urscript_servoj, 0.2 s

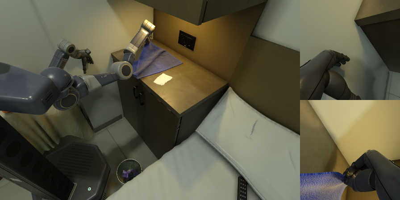R joints 34 87 -25 26 59 -64 -75, 753 -455 902, 46 -28 -84, 72 67 17, 0, tips 15 40 125, 23 53 127, 4 42 123, -13 48 121, -27 49 109. L joints -38 53 -1 82 -22 -103 28, 530 -75 799, 0 0 -100, -100 0 0, 96, tips 15 12 123, 21 -106 124, 4 -106 125, -13 -107 122, -28 -104 102. Torso joints 357. Camera -321 -631 1417, 69 10 -72, 14 -99 0
servoj([0.5958, 1.5195, -0.4427, 0.4543, 1.0291, -1.1187, -1.3168]) # right
rq_move(255) # right
set_thumb([0.015, 0.040, 0.125]) # right
set_index([0.023, 0.053, 0.127]) # right
set_middle([0.004, 0.042, 0.123]) # right
set_ring([-0.013, 0.048, 0.121]) # right
set_little([-0.027, 0.049, 0.109]) # right
servoj([-0.6645, 0.9283, -0.0208, 1.4241, -0.3855, -1.8011, 0.4882]) # left
rq_move(0) # left
set_thumb([0.015, 0.012, 0.123]) # left
set_index([0.021, -0.106, 0.124]) # left
set_middle([0.004, -0.106, 0.125]) # left
set_ring([-0.013, -0.107, 0.122]) # left
set_little([-0.028, -0.104, 0.102]) # left
set_torso([0.357])

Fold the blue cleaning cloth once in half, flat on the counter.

servoj([0.6523, 1.4923, -0.4324, 0.5589, 0.9904, -1.0887, -1.1518]) # right
set_thumb([0.017, 0.060, 0.117]) # right
set_index([0.020, 0.037, 0.120]) # right
set_ring([-0.013, 0.048, 0.122]) # right
set_little([-0.028, -0.105, 0.102]) # left
